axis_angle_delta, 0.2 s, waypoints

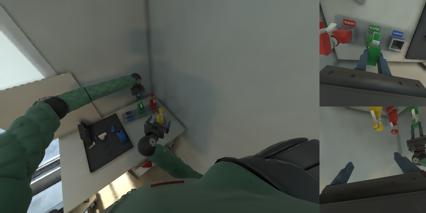R 491 -131 348, 77 -52 -36, 56 83 0, 110. L 859 -45 221, 3 0 -100, -13 99 0, 25. Base. Camera 138 -23 902, 63 -19 -75, -29 -96 0

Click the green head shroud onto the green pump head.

right position: 0.0 0.0 0.0; rotation: -1.00 0.00 0.06 0.1
left position: -0.1 0.0 -0.5; gripper: 1.9
base: 0.0 0.0 0.0
